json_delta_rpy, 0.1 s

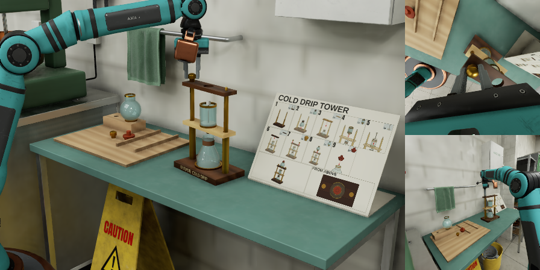R 749 -237 1100, 0 0 -100, 79 -61 0, 26. Camera -262 -1679 1466, 56 77 -31, 81 -59 0

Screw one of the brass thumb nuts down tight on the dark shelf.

{"arm": {"grip": 0.38}}
